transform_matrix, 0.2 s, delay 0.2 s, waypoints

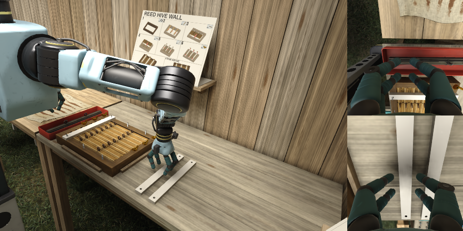R 384 -323 33, 0 0 -100, 2 -100 0, 44, tips 19 -30 131, 19 30 131, -19 30 131, -19 -30 131. L 295 298 125, 0 0 -100, 100 2 0, 16, tips 19 16 131, 19 -16 131, -19 -16 131, -19 16 131. Base. Camera -219 -768 633, 74 50 -44, 59 -81 7
right matrix: 1.000 0.018 -0.001 0.384 0.018 -1.000 -0.001 -0.323 -0.001 0.001 -1.000 0.033; gripper: 0.044; thumb: 0.019 -0.030 0.131; index: 0.019 0.030 0.131; middle: -0.019 0.030 0.131; ring: -0.019 -0.030 0.131
left matrix: -0.020 1.000 -0.005 0.295 1.000 0.020 0.003 0.298 0.003 -0.004 -1.000 0.125; gripper: 0.016; thumb: 0.019 0.016 0.131; index: 0.019 -0.016 0.131; middle: -0.019 -0.016 0.131; ring: -0.019 0.016 0.131
base: 0.000 0.000 0.000

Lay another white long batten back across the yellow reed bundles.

right matrix: 1.000 0.018 0.003 0.385 0.018 -1.000 -0.003 -0.324 0.003 0.003 -1.000 0.013; gripper: 0.045; thumb: 0.019 -0.031 0.131; ring: -0.019 -0.029 0.131
left matrix: -0.019 1.000 -0.002 0.294 1.000 0.019 0.007 0.299 0.007 -0.002 -1.000 0.126; index: 0.019 -0.017 0.131
